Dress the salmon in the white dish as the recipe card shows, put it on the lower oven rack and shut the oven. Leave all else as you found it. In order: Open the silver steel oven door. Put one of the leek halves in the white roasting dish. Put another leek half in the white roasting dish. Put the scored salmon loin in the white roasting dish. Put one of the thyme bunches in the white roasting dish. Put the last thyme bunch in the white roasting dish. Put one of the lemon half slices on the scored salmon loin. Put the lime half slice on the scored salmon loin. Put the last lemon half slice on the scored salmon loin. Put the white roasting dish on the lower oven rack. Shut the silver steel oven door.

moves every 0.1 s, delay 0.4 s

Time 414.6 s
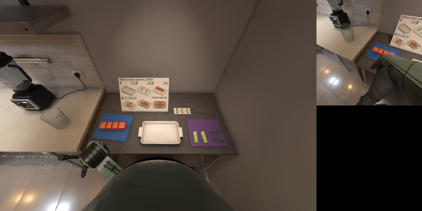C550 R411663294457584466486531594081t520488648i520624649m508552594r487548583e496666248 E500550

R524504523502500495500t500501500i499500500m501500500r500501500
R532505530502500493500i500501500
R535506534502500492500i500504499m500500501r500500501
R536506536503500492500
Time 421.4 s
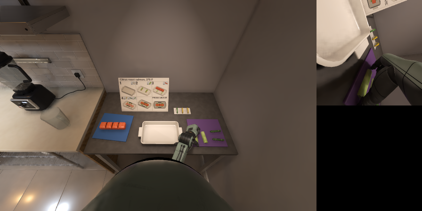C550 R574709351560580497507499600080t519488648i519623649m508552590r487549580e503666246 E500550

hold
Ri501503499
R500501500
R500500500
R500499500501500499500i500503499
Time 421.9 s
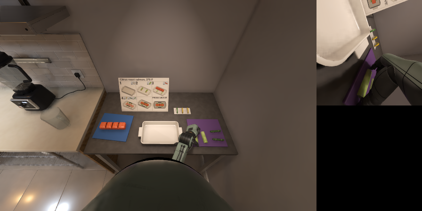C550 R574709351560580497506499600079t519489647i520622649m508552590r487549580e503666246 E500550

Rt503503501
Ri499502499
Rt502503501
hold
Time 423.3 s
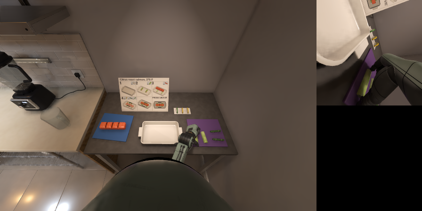C550 R574709350561579497506499600073t520491648i520613652m508552590r487549580e502666245 E500550

Rt500512502i500498500m500500496r500500496
Rt500514503i500496501
Rm500500496r500500496
Rm500500496r500500497
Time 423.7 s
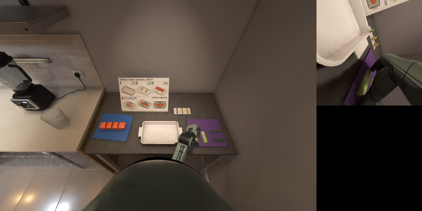C550 R574709350561579497507498600072t519491649i520612652m508552590r487549580e502666245 E500550

Rr500500497
Rm500500496r500500497
Rm500500496r500501497
R500497501r500501497
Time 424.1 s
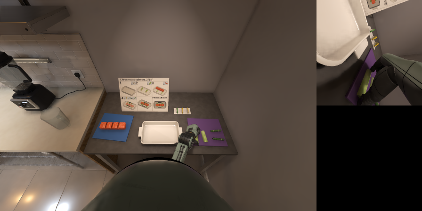C550 R574709350561579497507499600063t519499650i520608653m508553585r487549576e502666245 E500550

R500487500m500500497r500501497
R497475501i500499500m500501497r499501497
R489466501t500502500i500498500
R477466502500499500500m500501498r500501498
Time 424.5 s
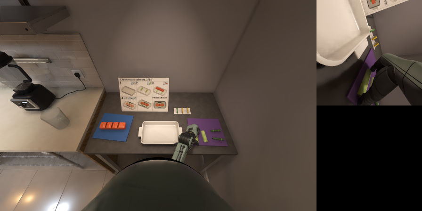C550 R574708350561579497507499600062t518500650i520609653m508553580r487549572e502666245 E500550

R462480504t500502500i500498501r500501499
R451494506t500502500i500498501
R447500506500499500500
R447500506500498501500
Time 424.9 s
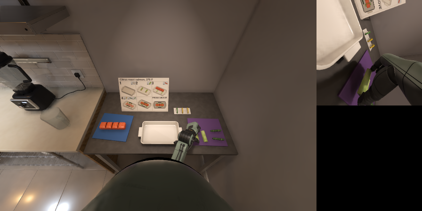C550 R571699350561579498506498600059t519503651i520609652m508553577r486551568e502666245 E500550

R447500505
R447501505499499501500t500503500
R447502506
R448501506500499500500
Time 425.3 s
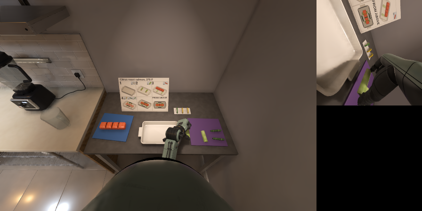C550 R552693353561579499505498600059t519503651i520609653m508554576r486551567e501666241 E500550

R447501506500498501500i500497500
R447501506
R447501506499499501500
R449504506t499504500i500497500
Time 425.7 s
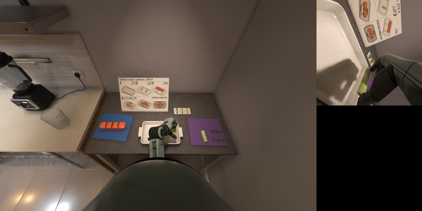C550 R528693355561579499503498600060t519503650i520609652m508554576r486551567e502666242 E500550

R456514505500499501500
R467523504500499501500t500504500
R483529502i500495500
R495530501t500505500
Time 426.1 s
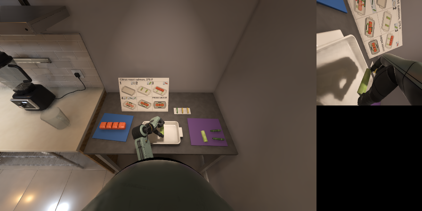C550 R505693358561579501501498600059t519503650i520609652m508554576r486551567e500666248 E500550

R501524500
R501515500t500506500i500495500
R500507499500499500500t500506500
Rt502507500i501494500
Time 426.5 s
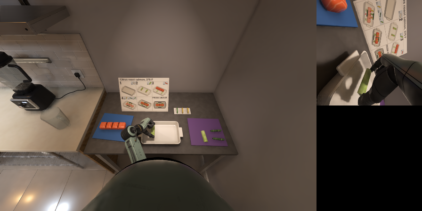C550 R491702359561579501501498600059t519504650i520609652m508554576r486551567e498666252 E500550

Rt503508500i501493500
Ri501492500
R500500500500500500500t504509500i501491500
Rt504510500
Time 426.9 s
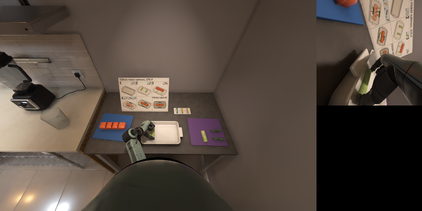C550 R491709359561579501500499600058t517504649i519608651m508554576r486551567e498666252 E500550

Rt503511500i500490500
hold
R500500500t502512500i500489500
hold
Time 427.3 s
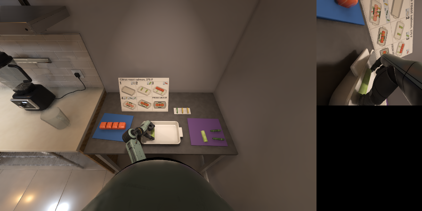C550 R490709359561579501500499600058t518504649i520608651m508554576r486551567e498666252 E500550

hold
hold
Rt502510501i501491501
Rt501504500i500496500
Rt500499500i500501500
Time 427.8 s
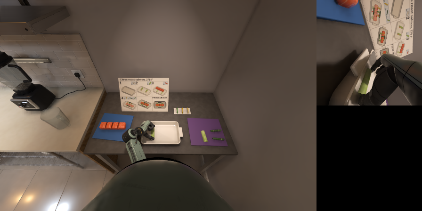C550 R491709359561579501500499600057t518504648i519607650m508554576r486551567e498666252 E500550

hold
Rt500499500
Rt500499500i500501500
Rt500498500i500502500
Rt500493500i500506500m500499503r500499502
Rt501490500i500509500m500499507r500499506
